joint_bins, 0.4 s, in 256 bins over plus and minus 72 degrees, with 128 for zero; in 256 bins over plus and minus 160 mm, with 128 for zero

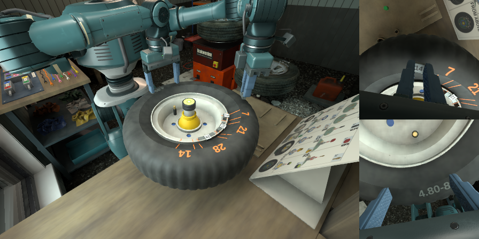R joints 103 4 -87 105 -76 90 -79, 313 67 241, 0 0 -100, 0 -100 0, 90. L joints 103 40 -93 82 -81 97 -82, 525 225 253, -1 0 -100, 82 -57 -1, 14. Torso joints 435. Base. Camera 780 -166 526, -64 39 -66, 56 83 -6

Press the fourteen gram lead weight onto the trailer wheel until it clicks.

128 128 128 128 128 128 128 210 125 104 133 118 127 129 75 22 128 128 128 128
